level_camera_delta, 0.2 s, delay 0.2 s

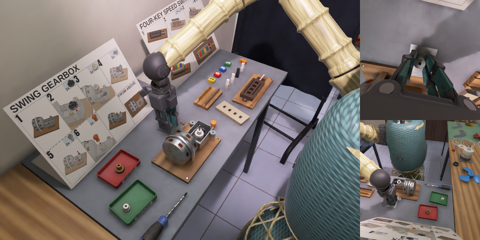R -41 730 694, 12 99 -9, 63 -1 78, 25. Camera 761, 0 72 70, 100 0 0

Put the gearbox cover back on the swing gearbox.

R500492499500500500491
